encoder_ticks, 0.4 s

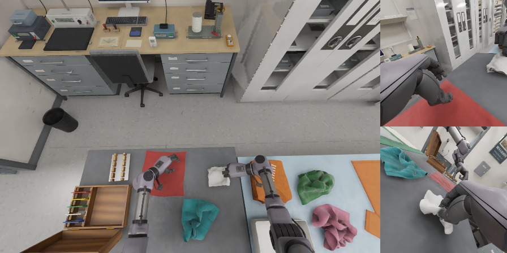R joints -1 16 71 74 -84 -109, 310 -224 851, 0 34 -94, 1 94 34, 0, tips 15 42 123, 21 55 125, 5 53 125, -12 43 56, -28 40 51. L joints -13 -4 92 54 -48 -51, 374 82 890, 8 -47 -88, -86 42 -30, 43, tips 15 -18 124, 23 -76 125, 5 -76 125, -11 -40 66, -27 -37 59. Torso joints 687. Base. Camera 220 -2 1777, 41 -1 -91, -3 -100 0
2039,2234,2850,2894,1095,806,0,15,42,123,21,55,125,5,53,125,-12,43,56,-28,40,51,1897,1999,3091,2657,1505,1470,43,15,-18,124,23,-76,125,5,-76,125,-11,-40,66,-27,-37,59,687,0,0,2048

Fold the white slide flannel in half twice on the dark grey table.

1956,2201,3101,2698,1079,987,0,18,63,113,20,44,121,5,43,119,-12,42,57,-27,40,51,1897,1998,3091,2657,1505,1470,43,15,-18,124,24,-76,125,5,-76,125,-12,-40,65,-27,-37,59,687,0,0,2048
